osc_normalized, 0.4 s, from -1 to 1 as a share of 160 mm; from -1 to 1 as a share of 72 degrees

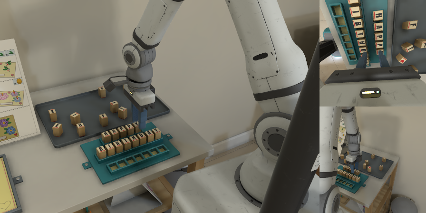R 440 169 75, 0 0 -100, 100 8 0, 34. Base. Camera -284 480 670, 73 -38 -57, -43 -90 5

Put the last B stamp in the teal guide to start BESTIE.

[0.373, 0.640, -0.015, 0.005, 0.002, -0.024, 0.39, 0.000, 0.000, 0.000]
